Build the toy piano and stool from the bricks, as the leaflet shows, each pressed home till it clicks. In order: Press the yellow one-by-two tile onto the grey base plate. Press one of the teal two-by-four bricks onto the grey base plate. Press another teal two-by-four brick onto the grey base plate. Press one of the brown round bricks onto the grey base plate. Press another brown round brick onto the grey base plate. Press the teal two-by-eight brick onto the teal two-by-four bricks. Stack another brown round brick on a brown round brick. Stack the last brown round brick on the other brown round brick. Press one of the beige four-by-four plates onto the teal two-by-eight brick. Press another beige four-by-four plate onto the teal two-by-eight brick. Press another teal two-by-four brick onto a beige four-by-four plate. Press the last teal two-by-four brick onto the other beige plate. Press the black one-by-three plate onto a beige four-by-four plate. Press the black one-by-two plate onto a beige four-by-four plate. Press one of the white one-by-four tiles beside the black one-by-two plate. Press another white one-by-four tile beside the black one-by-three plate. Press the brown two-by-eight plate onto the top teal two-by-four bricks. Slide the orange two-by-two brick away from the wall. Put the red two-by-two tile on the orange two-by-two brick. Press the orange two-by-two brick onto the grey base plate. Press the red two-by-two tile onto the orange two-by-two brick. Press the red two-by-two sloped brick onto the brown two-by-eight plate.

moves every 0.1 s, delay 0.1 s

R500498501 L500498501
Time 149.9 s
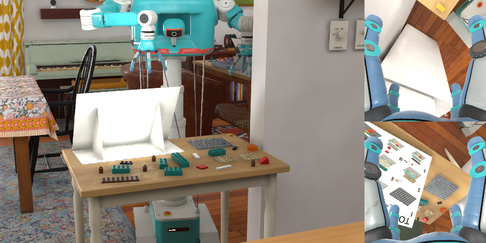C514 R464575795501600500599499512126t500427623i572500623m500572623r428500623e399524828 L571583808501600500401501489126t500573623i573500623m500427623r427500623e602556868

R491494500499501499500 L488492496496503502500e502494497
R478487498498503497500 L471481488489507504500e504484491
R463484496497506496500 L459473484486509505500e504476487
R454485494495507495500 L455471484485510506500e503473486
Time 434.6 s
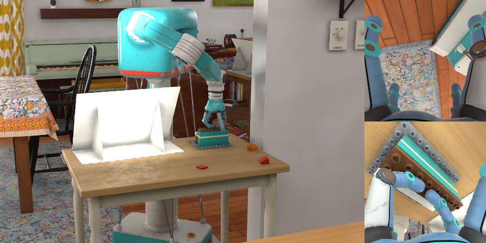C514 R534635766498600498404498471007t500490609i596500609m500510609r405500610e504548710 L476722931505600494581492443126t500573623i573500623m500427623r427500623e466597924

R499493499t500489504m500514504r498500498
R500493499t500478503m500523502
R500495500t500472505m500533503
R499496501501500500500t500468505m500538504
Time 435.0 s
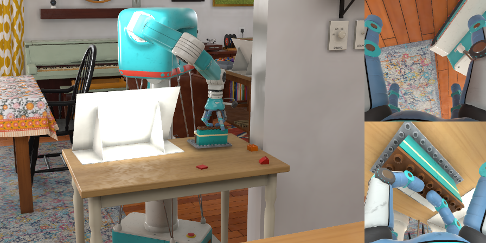C514 R533634765498600498404497471011t500488608i596500609m500512607r405500610e504547710 L476722931505600494581492442126t500573623i573500623m500427623r427500623e466597924

Rt500464507m500542506
R499497500t500462507m500547506
R500497499500500499500t500462509m500548508
R500496499t500461509m500550508
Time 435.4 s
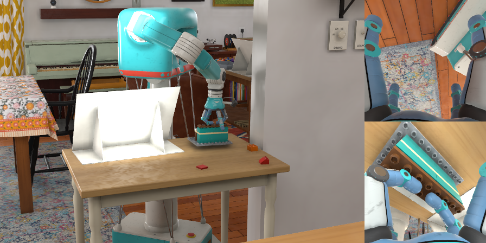C514 R533633766498600499404498471012t500484603i596500609m500510602r405500610e504546709 L476722931505600494581492442126t500573623i573500623m500427623r427500623e466597924

R499497500501500499500t500460510m500551509
R499497500t500459510m500553509
R499497500m500554510
R500496500m500556510e501495499
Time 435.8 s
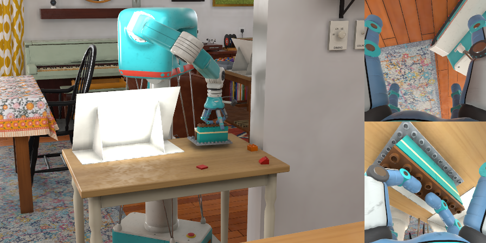C514 R533632765499600500404499471013t500484604i596500609m500510603r405500610e503546709 L476722931505600494581492442126t500573623i573500623m500427623r427500623e466597924

Rm500559510
R499497500t500459510
R499498500m500560509
Rt500458510
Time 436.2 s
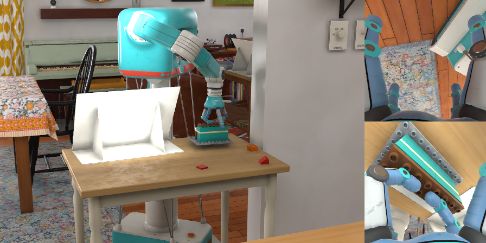C514 R533631765499600500404499471012t500483604i596500609m500509604r405500610e503545708 L476722931505600494581492442126t500573623i573500623m500427623r427500623e466597924

hold
hold
hold
Rt500457510
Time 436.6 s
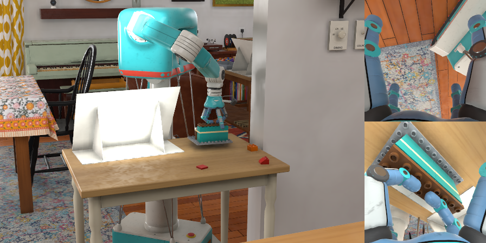C514 R533631765499600500404499471012t500483605i596500609m500509604r405500610e503545708 L476722931505600494581492442126t500573623i573500623m500427623r427500623e466597924

hold
hold
hold
Rt500456511
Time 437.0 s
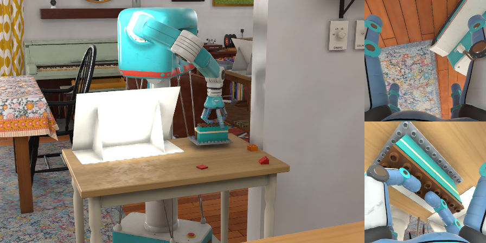C514 R533631765499600500404499471012t500483605i596500609m500509604r405500610e503545708 L476722931505600494581492442126t500573623i573500623m500427623r427500623e466597924

hold
hold
hold
Rt500454510
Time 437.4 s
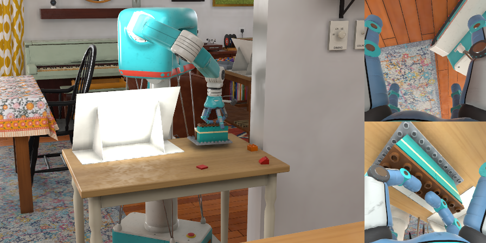C514 R533631765499600500404499471012t500484605i596500609m500509604r405500610e503545708 L476722931505600494581492442126t500573623i573500623m500427623r427500623e466597924

hold
hold
hold
hold
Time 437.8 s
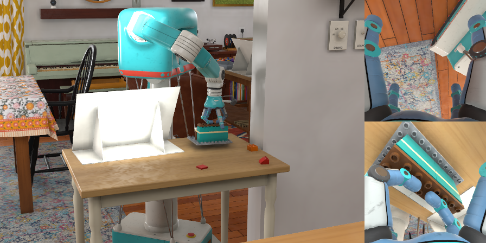C514 R533631765499600500404499471012t500484606i596500609m500509604r405500610e503545708 L476722931505600494581492442126t500573623i573500623m500427623r427500623e466597924

hold
hold
hold
hold
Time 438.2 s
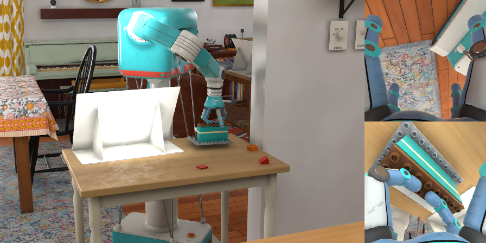C514 R533631765499600500404499471012t500484606i596500609m500509604r405500609e503545708 L476722931505600494581492442126t500573623i573500623m500427623r427500623e466597924

hold
hold
hold
hold
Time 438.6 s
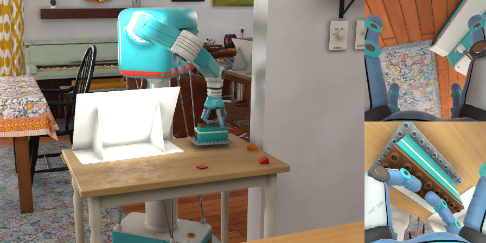C514 R533631765499600500404499471012t500484606i596500609m500509604r405500609e503545708 L476722931505600494581492442126t500573623i573500623m500427623r427500623e466597924

hold
Rt500454511
hold
hold
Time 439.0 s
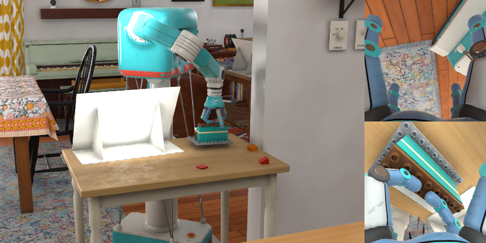C514 R533631765499600500404499471012t500484606i596500609m500509604r405500609e503545708 L476722931505600494581492442126t500573623i573500623m500427623r427500623e466597924

hold
hold
hold
hold
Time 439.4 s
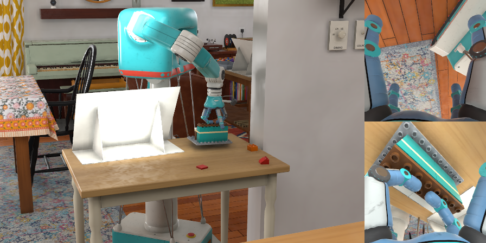C514 R533631765499600500404499471012t500484606i596500609m500509605r405500609e503545708 L476722931505600494581492442126t500573623i573500623m500427623r427500623e466597924

R500502500
R500504500
R499505501
R499505501501500499500
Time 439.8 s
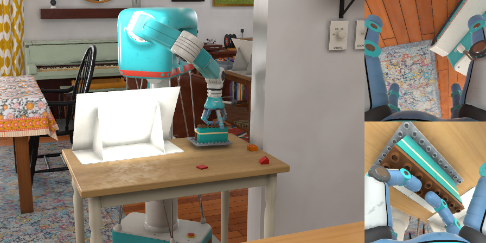C514 R533633765499600500404499471012t500484606i596500609m500509605r405500609e503546709 L476722931505600494581492442126t500573623i573500623m500427623r427500623e466597924

R500504500
R500503499
R500502500
R500501500t500481512m500528513r499500499
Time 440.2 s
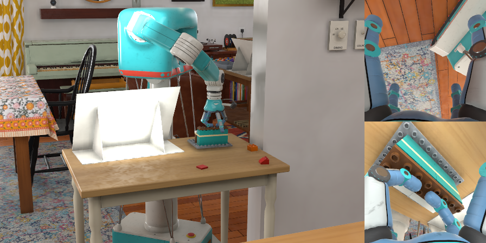C514 R533635765500600501404500471012t500484606i596500609m500509605r405500609e503547709 L476722931505600494581492442126t500573623i573500623m500427623r427500623e466597924

Rt500497508m500508509
R501498501t500500506m500505507
R502497501t500499504m500505505
R502498501t500500501i499500501m500500501r499500499
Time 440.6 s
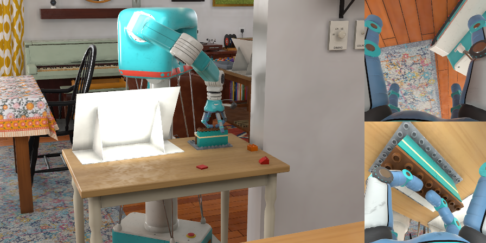C514 R533635765500600501404500471010t500487609i596500609m500511608r405500610e503547709 L476722931505600494581492442126t500573623i573500623m500427623r427500623e466597924

Rt500501499i496500503m500497499r502500502
Ri494500505r504500503
Rt500501500m500498500r505500504
Rt500499502i503500497m500504502r497500497
